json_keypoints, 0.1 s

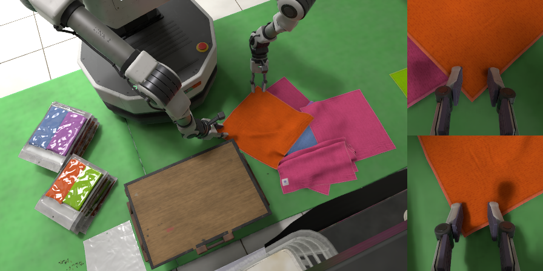R 421 64 29, 12 63 -77, 98 -18 0, 33. L 353 322 30, 48 -31 -82, -54 -84 0, 33. Camera 822 -259 1166, -35 20 -92, 58 81 -4
{"right": {"points": [407.2, -11.5, 121.1, 395.1, 69.1, 29.2, 447.1, 59.6, 29.2]}, "left": {"points": [294.8, 359.0, 128.3, 338.2, 299.3, 29.9, 367.0, 344.3, 29.8]}}

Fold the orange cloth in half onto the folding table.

{"right": {"points": [407.8, -11.0, 119.4, 395.7, 69.6, 27.4, 447.8, 60.1, 27.5]}, "left": {"points": [295.1, 358.6, 126.6, 338.2, 299.3, 28.0, 367.0, 344.3, 27.9]}}
